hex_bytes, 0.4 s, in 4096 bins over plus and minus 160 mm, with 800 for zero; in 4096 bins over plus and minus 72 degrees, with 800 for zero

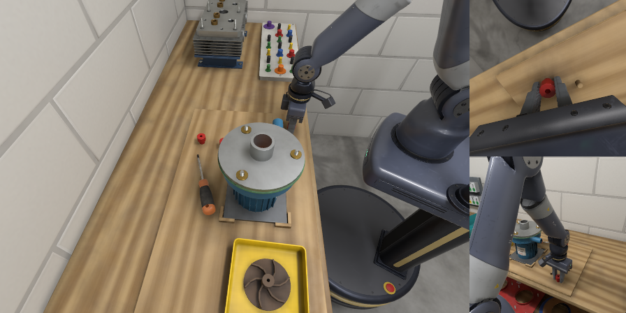R 181 567 570, -1 100 0, -25 0 -97, 26. Base. Camera 596, 0 78 62, 100 0 0

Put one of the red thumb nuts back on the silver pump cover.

7F18046C88018047E3FF2800800800
